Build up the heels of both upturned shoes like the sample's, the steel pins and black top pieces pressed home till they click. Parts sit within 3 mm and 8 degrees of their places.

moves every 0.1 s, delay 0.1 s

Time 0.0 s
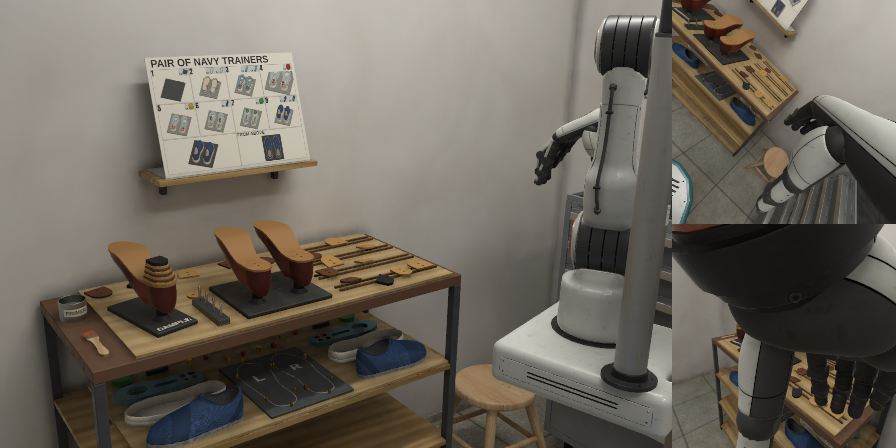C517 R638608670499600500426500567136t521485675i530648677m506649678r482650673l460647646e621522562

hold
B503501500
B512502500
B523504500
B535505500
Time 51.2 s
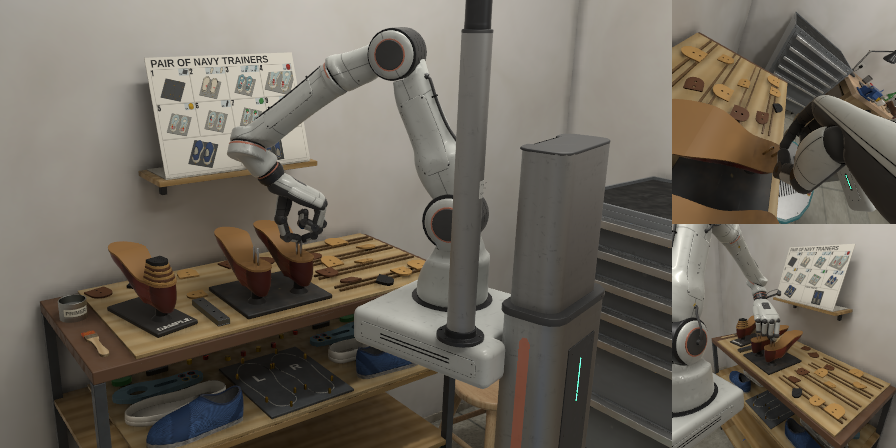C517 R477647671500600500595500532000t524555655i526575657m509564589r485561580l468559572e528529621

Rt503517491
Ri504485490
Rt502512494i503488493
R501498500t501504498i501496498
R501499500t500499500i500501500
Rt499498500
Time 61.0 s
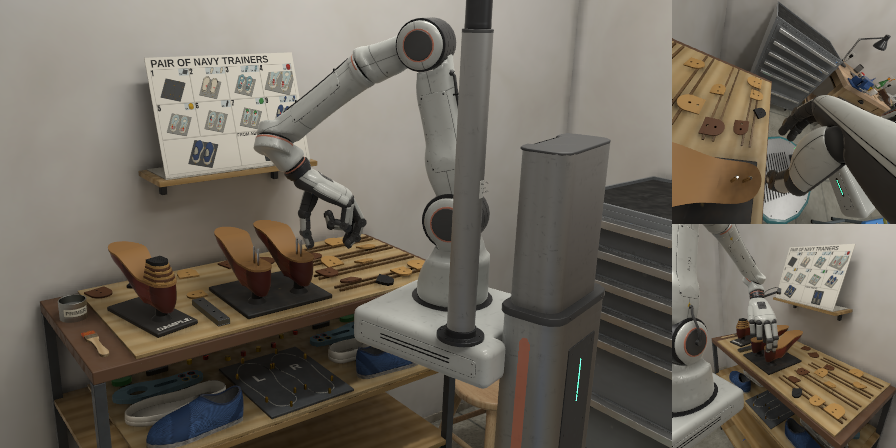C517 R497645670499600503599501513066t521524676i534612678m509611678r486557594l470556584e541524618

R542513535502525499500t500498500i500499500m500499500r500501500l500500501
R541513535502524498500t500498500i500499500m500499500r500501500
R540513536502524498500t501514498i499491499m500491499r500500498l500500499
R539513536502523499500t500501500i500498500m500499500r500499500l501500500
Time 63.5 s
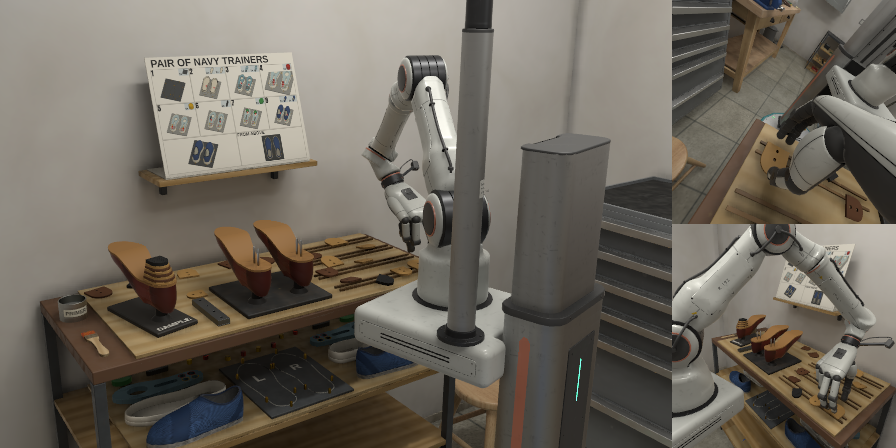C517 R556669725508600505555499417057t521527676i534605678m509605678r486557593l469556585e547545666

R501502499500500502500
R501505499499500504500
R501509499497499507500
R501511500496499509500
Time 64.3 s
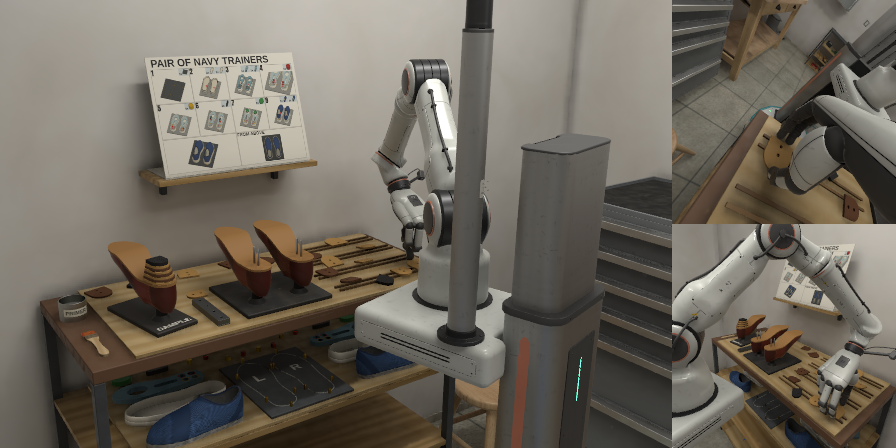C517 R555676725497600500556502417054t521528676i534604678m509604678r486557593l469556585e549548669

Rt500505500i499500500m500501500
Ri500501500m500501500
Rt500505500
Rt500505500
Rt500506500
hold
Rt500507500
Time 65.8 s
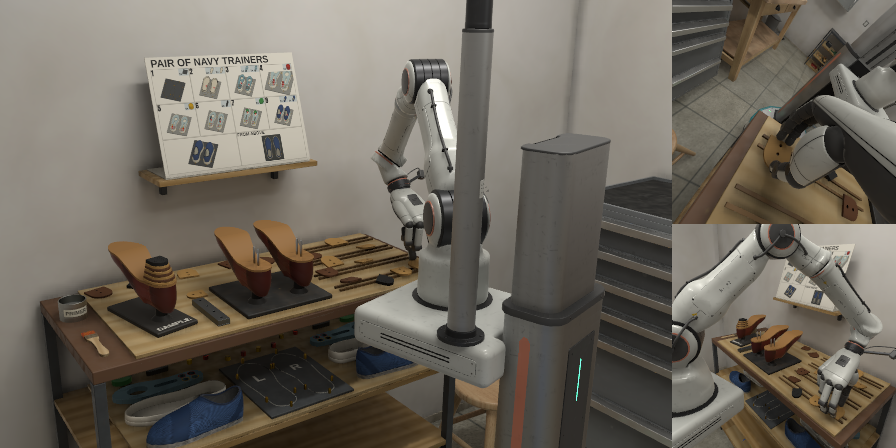C517 R555674725497600500556502417042t522539677i533600678m509603678r486557592l470556583e549547668

R500495499i500497499r500500496l501501497
Rr500500496l501501497
Rr500501496l500501497
R501499499r500501496l500501497
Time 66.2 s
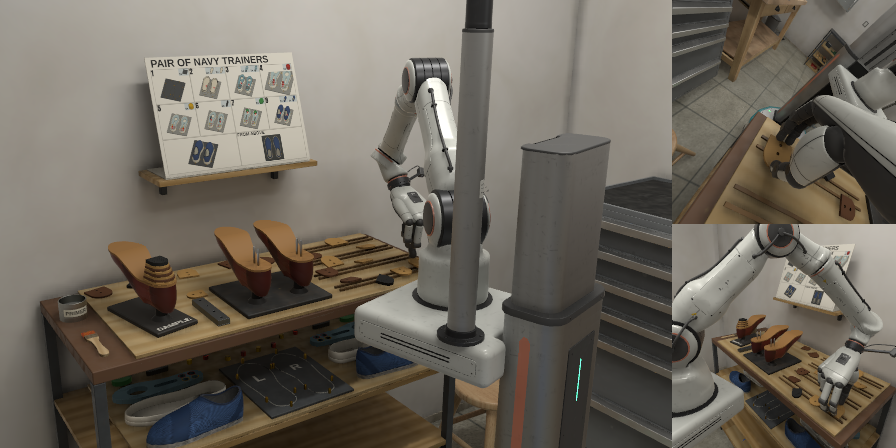C517 R555673725497600500556502417041t521539676i533600678m509604678r486557586l470557578e549547668

hold
Rr499501496l500501497
hold
R499497498500498500500
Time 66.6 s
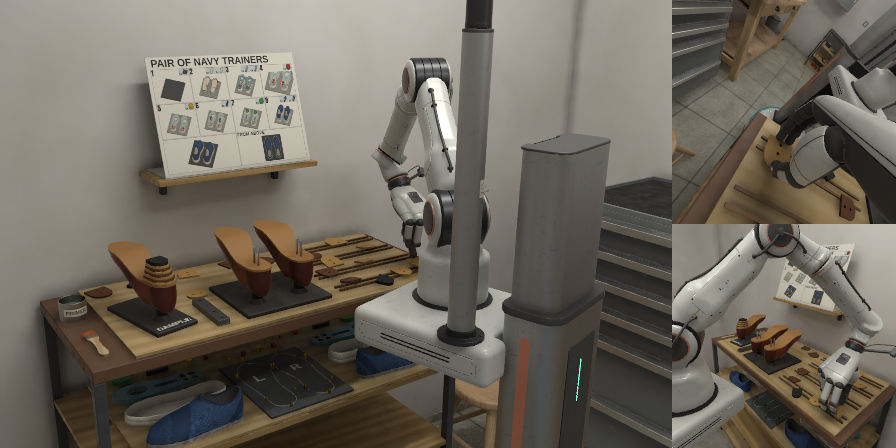C517 R556673725497600500556502417041t521539676i533600678m509604678r486558582l469559574e549547668

R498493497500495500500r500502498l500501498
R493489493500490500500
R485487486500482500500
R478486481500476500500
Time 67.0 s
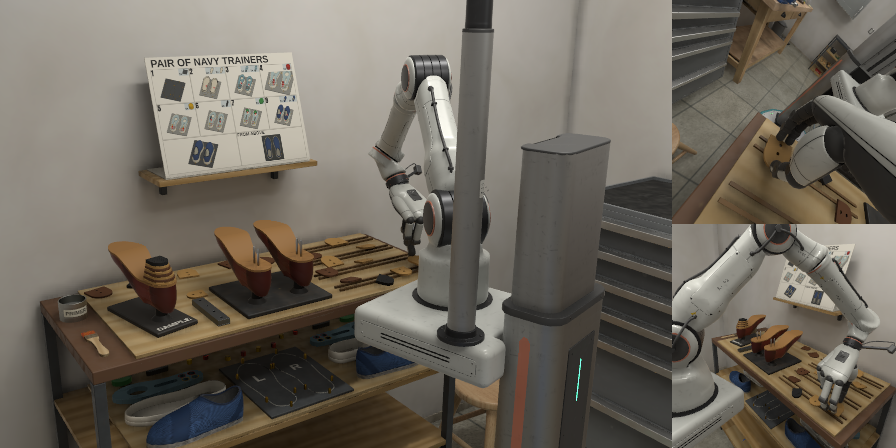C517 R553670723497600500566502424041t521539676i533600678m509604678r486560579l469560572e547542662

R474486479501473499500
R474487479501472499500
R474487480500472499500
R475487481499472499500
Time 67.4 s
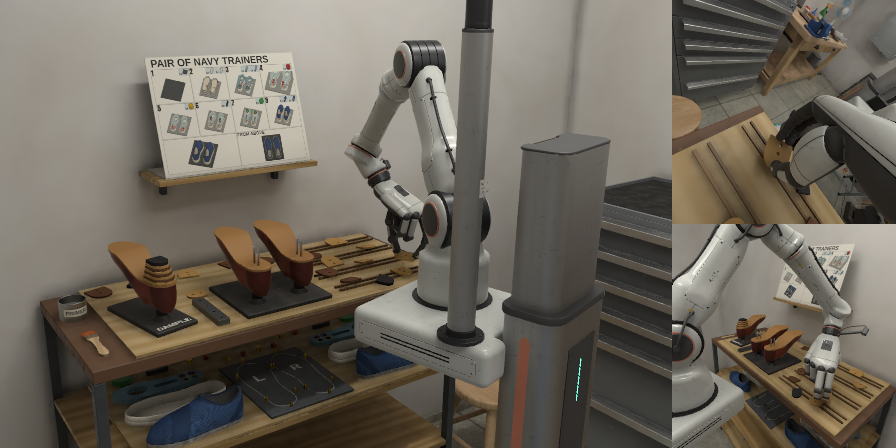C517 R542664714498600500591502458041t521540676i533600678m509604678r486560579l469560572e542534648

R475487482499473500500
R476487483500473500500
R476486483500472500500
R476487484500472500500
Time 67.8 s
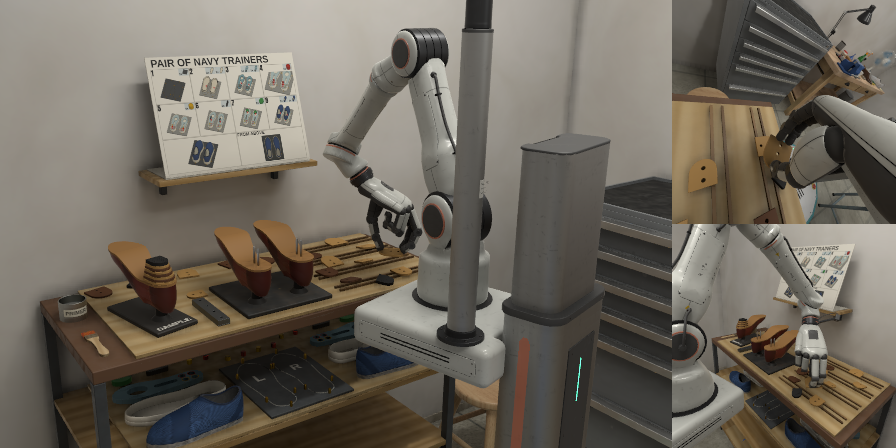C517 R531659707499600499600501501041t521540676i533600678m509604678r486560579l469560572e542528633

R476487484500472501500
R477487484500472501500
R477486485500472500500
R477486485500472500500
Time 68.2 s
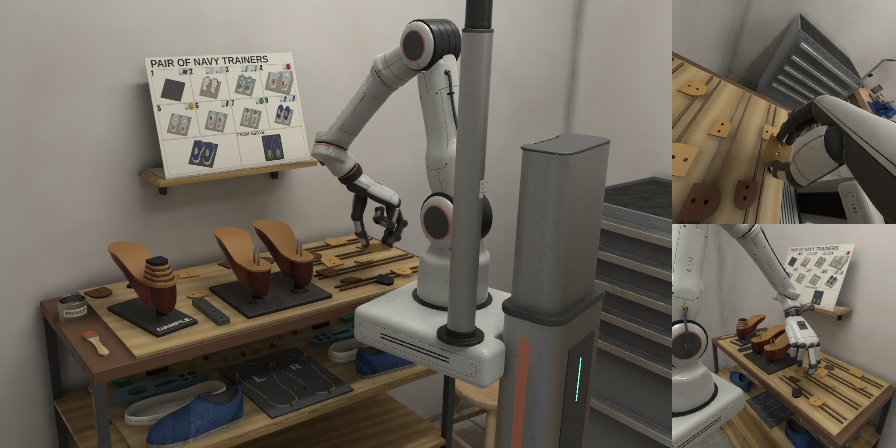C517 R522654700499600499592501538041t521539676i533600678m509604678r486560579l469560572e546524623

R477486485500472501500
R477486485500472501500
R477486484500472501500
R477486485500472501500
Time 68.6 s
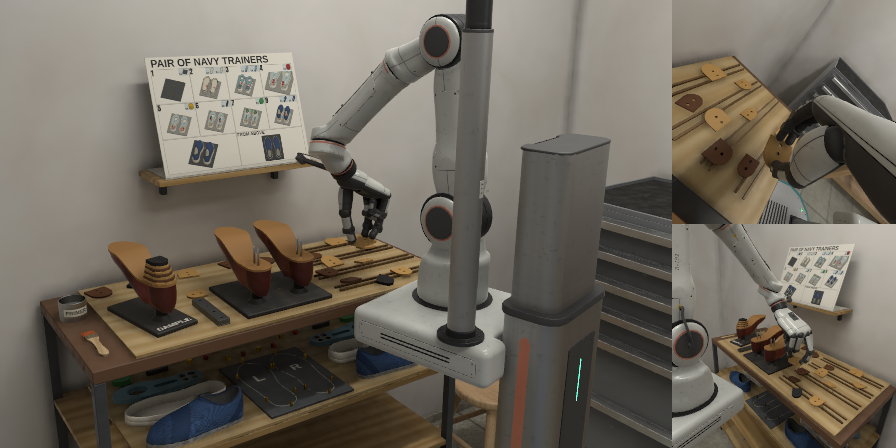C517 R511648694500600499567500574041t521540676i533600678m509604678r486560579l469560572e555522611

R476486485500472501500
R475486485500472501500
R475486484500472501500
R475485484500472501500
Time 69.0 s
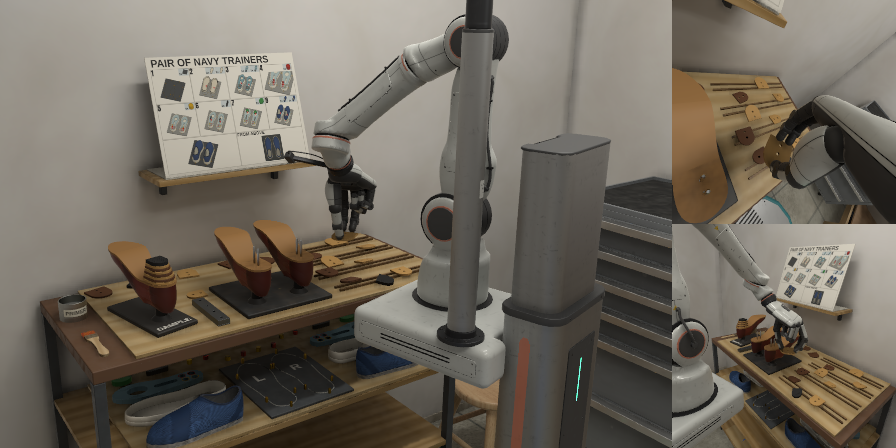C517 R499641686501600500524500597041t521540676i533600678m509604678r486560579l469560572e568522601

R474485483499472502500
R473486482499472502500
R472487482500472501500
R471489482500473501500
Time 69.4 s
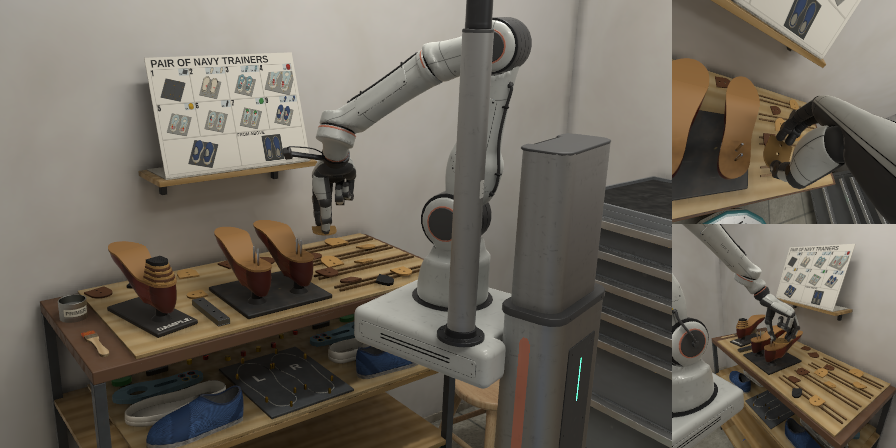C517 R487635678501600501481499598041t521540676i533600678m509604678r486560579l469560572e576524596

R472492482499475502500
R479498487499480502500
R489503494499488502500
R497505498498495501500
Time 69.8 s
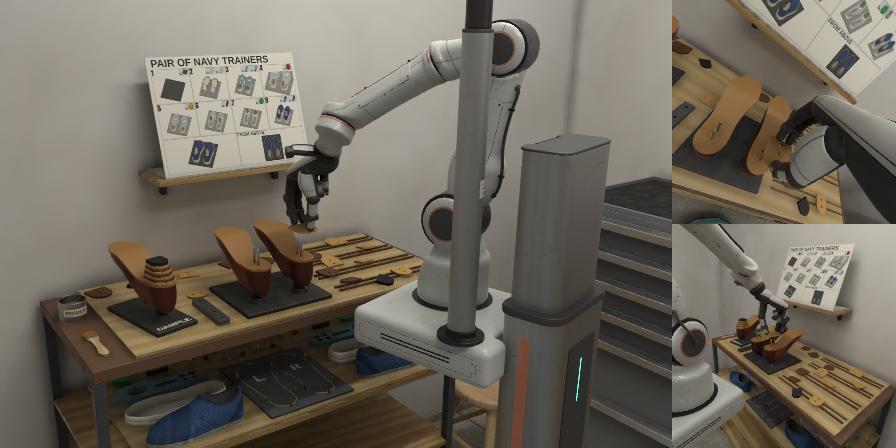C517 R477633672500600501450499587041t521540676i533600678m509604678r486560579l469560572e577524596

R500503500499499501500
hold
hold
hold
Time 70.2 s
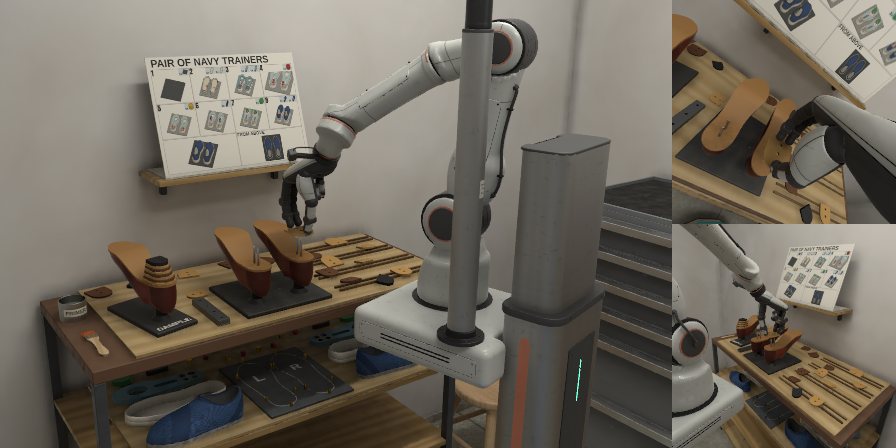C517 R476634671499600501446499584041t521540676i533600678m509604678r486560579l469560572e577524596

hold
R501500501500499500500
R501501502
hold
hold
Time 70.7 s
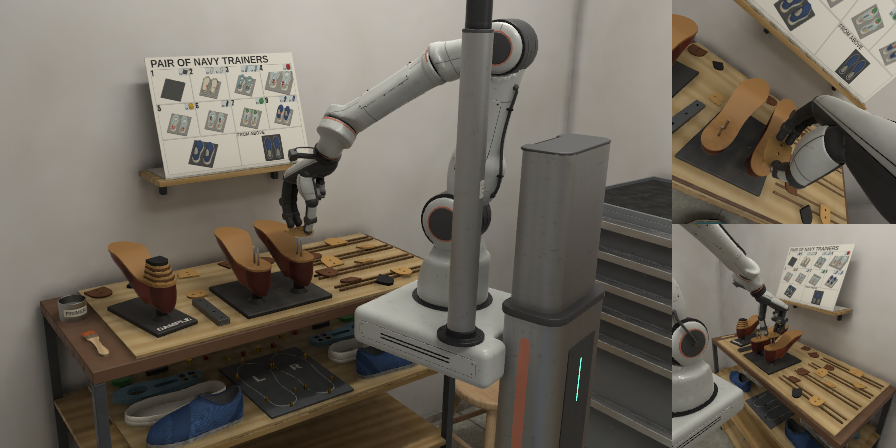C517 R476635671499600500446499584041t521540676i533600678m509604678r486560579l469560572e576524596

hold
R500503499
R499507498
R499508498
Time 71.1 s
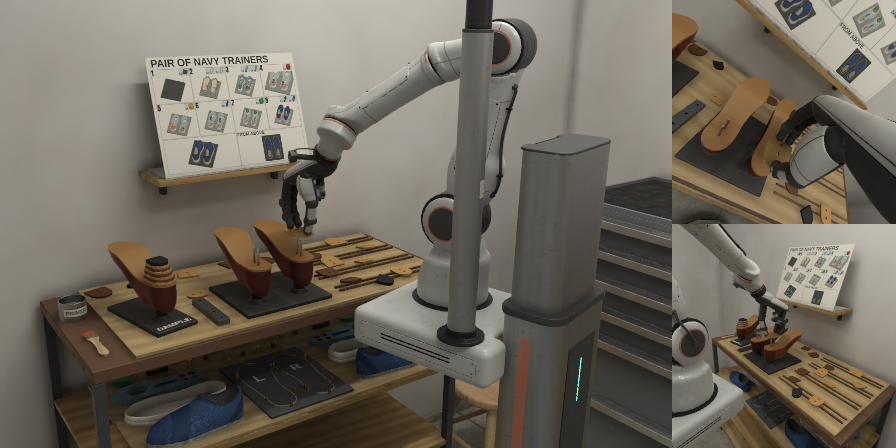C517 R476636671499600500446499584041t521540676i533600678m509604678r486560579l469560572e576524596

R500507499499501500500
R501506501
R501504502500500500500
R500502502
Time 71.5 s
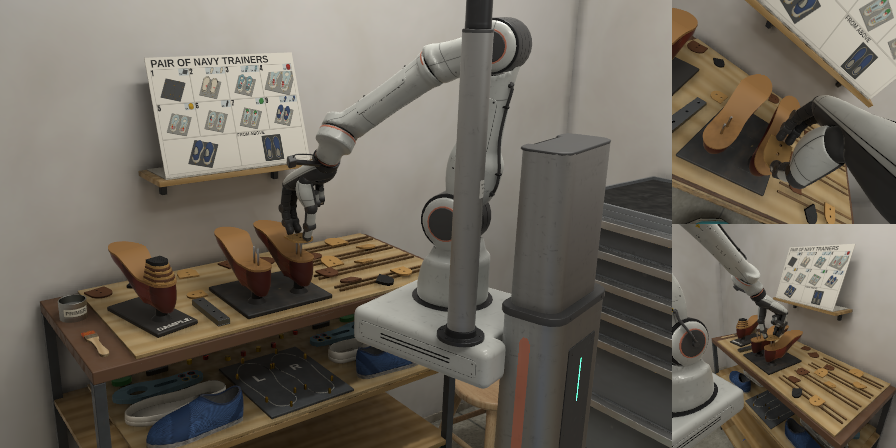C517 R476639671499600500446500584041t521540676i533600678m509604678r486560579l469560572e574523598

R500502501
R501504501
R501505500
hold
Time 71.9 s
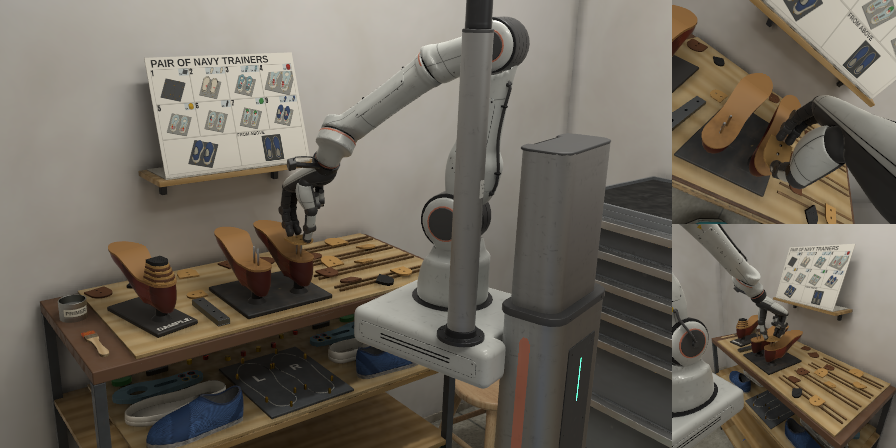C517 R476641671500600500446500584041t521539676i533600678m509604678r486560579l469560572e573523598

hold
hold
R501505500
R501511500
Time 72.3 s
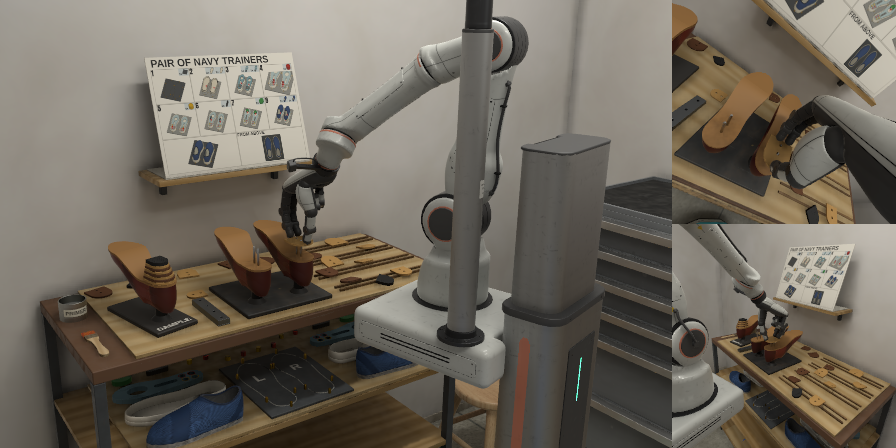C517 R476641671499600500446500584041t521539676i533600678m509604678r486560579l469560572e573523598

R500515500
R500515501
R501514501
R501512500r499501500
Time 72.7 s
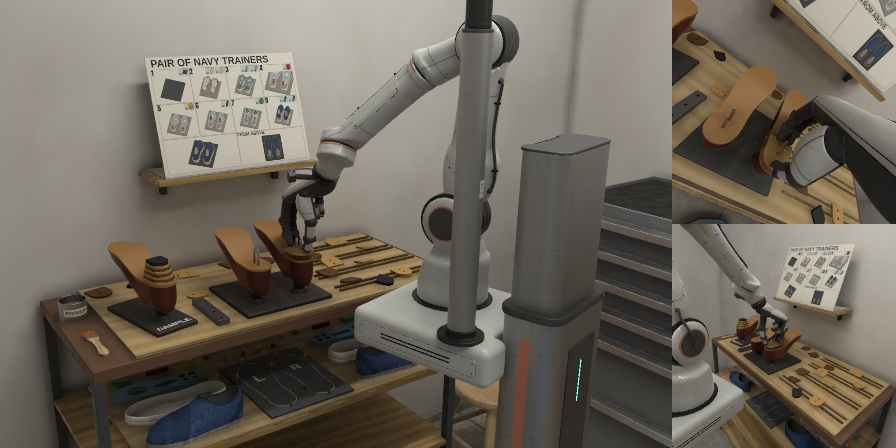C517 R476648671500600500446500584041t521539676i533600678m509604678r486560579l469560572e568522601

Rt501505499i500499500m499496499r500499502l501499502
R500501500t501496499i500502500m500499499r500498508l501497507
Rt501490500i500505500m500501500r500495509l502495509
Rt500488500r500498511l501497509
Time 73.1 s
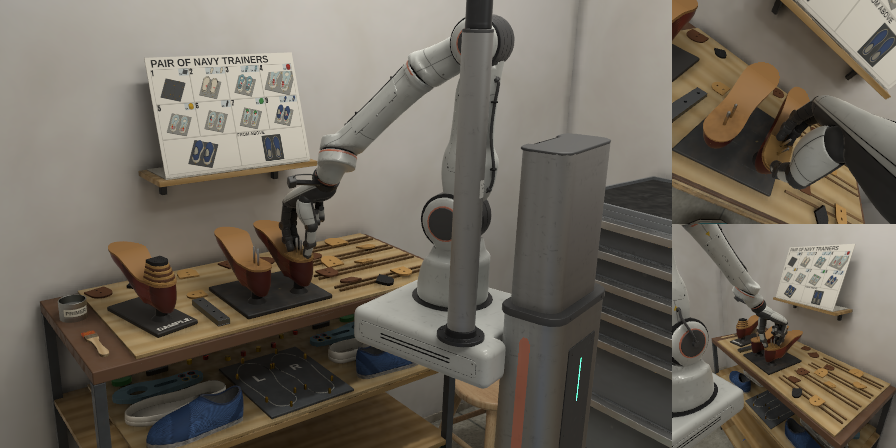C517 R476650671500600500446500584042t521538676i533600677m509603678r486558584l469558576e567522602

Rt500490501i500504501
Rt500496500r500501505l500500504
hold
Rt500501500i500499500
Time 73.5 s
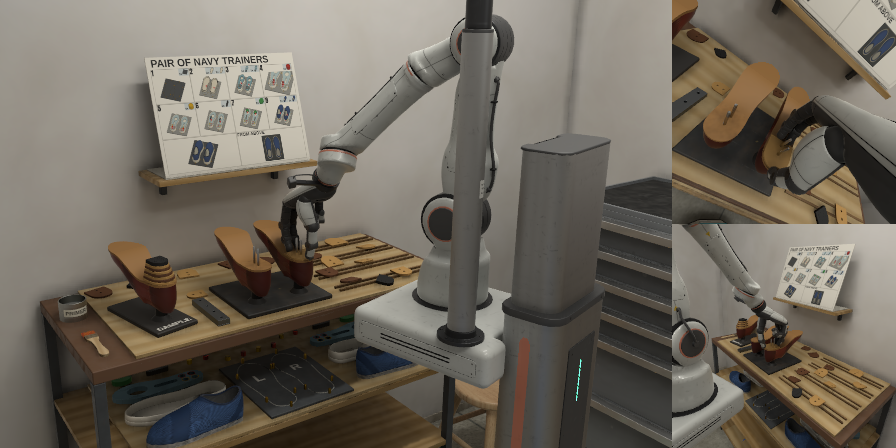C517 R476650671500600500446500584056t521528676i533605678m509604678r486557594l470555585e567522602

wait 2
R501494500
R501487500
R500480500
R501476502
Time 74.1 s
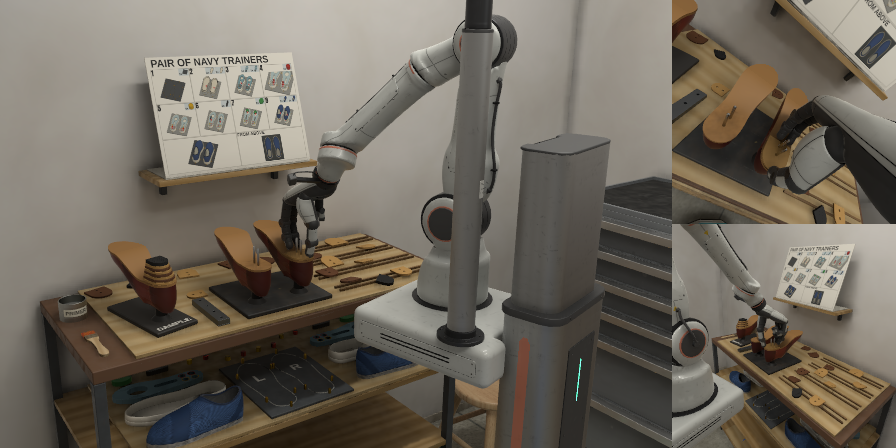C517 R476646671499600500446500584055t521528676i533605678m509604678r486557594l470555585e570523600

R504476507
R507479514500499500500
R508486520500498500500
R508492523500498499500
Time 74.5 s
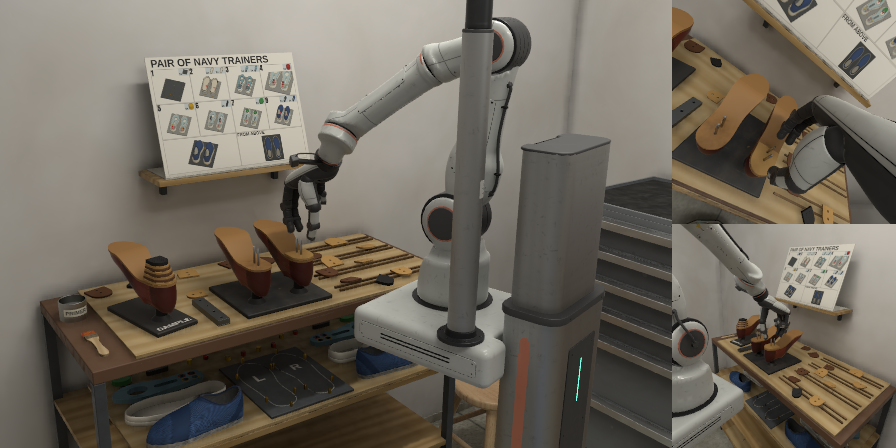C517 R477637674499600500446499584055t521528676i533605678m509604678r486557594l470555585e574523597

R507495518
R505497510500499500500
R503497504
hold
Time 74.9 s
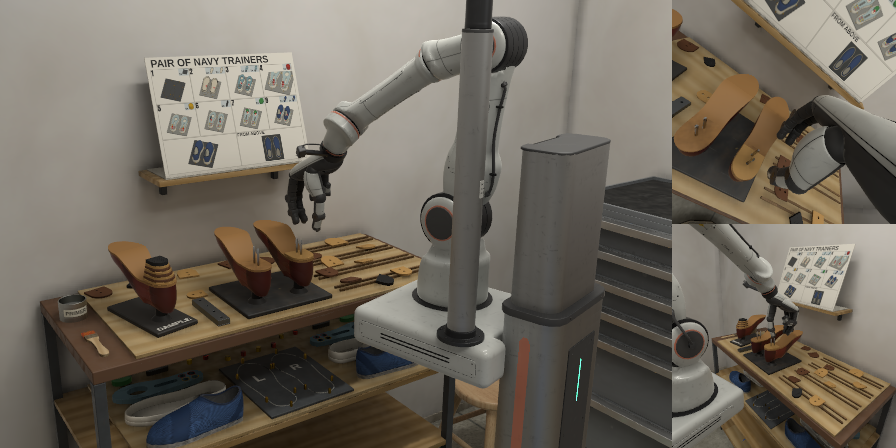C517 R480635682500600499444500583055t521528676i533605678m509604678r486557594l470555585e571523596

hold
hold
Ri500501500
Rt522507501i501514500m500507502r500500502
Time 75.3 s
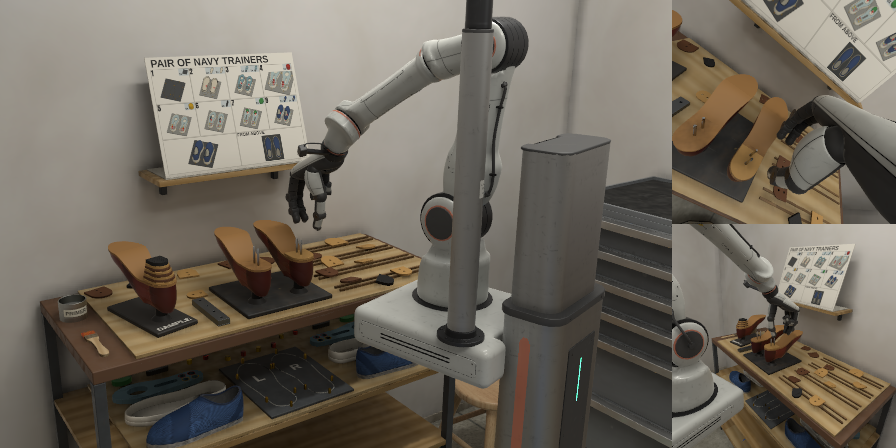C517 R480634682500600500444500583055t521528676i533605678m509604678r486557594l470555585e571523596

Rt558538490i503546494m500531504r499500524l500499505
Rt573568467i504576478m499579492r494538568l495511541
Rt552589444i503575466m497597471r487611565l482559563
Rt501588436i501548471m497575465r490639523l468607536
